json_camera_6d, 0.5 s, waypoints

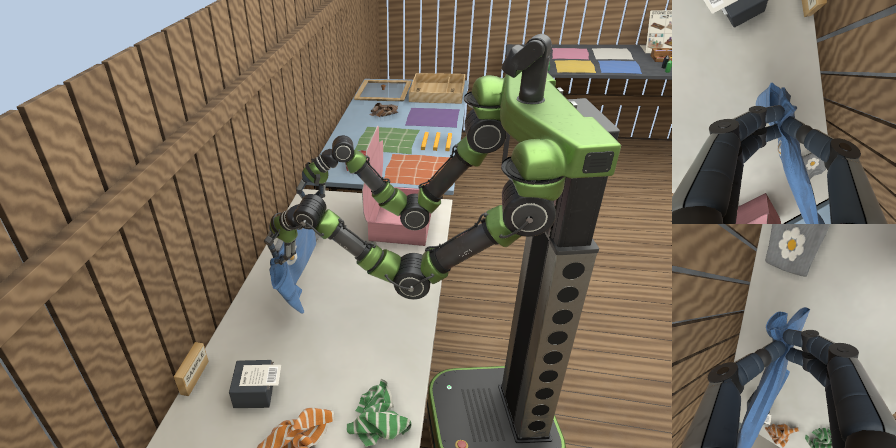R -97 -84 1852, -23 76 61, 96 7 28, 0, tips 0 -7 142, 12 8 144, -12 8 144. L -178 101 1594, -23 76 61, -80 -50 33, 0, tips 0 6 141, 12 -8 144, -12 -7 144. Base. Camera 1299, -7 -82 -56
{"right": {"position": [-0.097, -0.084, 1.852], "rotation": [-0.176, -0.649, 0.740, 0.956, 0.065, 0.285], "gripper": 0.000, "thumb": [0.000, -0.007, 0.142], "index": [0.012, 0.008, 0.144], "middle": [-0.012, 0.008, 0.144]}, "left": {"position": [-0.178, 0.101, 1.594], "rotation": [-0.554, 0.414, -0.722, -0.801, -0.502, 0.327], "gripper": 0.000, "thumb": [0.000, 0.006, 0.141], "index": [0.012, -0.008, 0.144], "middle": [-0.012, -0.007, 0.144]}, "base": [0.000, 0.000, 0.000]}

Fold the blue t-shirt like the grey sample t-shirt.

{"right": {"position": [-0.088, -0.077, 1.855], "rotation": [-0.176, -0.650, 0.740, 0.956, 0.065, 0.285], "gripper": 0.000, "thumb": [0.000, 0.010, 0.133], "index": [0.012, -0.006, 0.138], "middle": [-0.012, -0.007, 0.137]}, "left": {"position": [-0.169, 0.108, 1.596], "rotation": [-0.554, 0.415, -0.722, -0.801, -0.502, 0.326], "gripper": 0.000, "thumb": [0.000, -0.008, 0.134], "index": [0.012, 0.005, 0.138], "middle": [-0.012, 0.005, 0.139]}, "base": [0.000, 0.000, 0.000]}
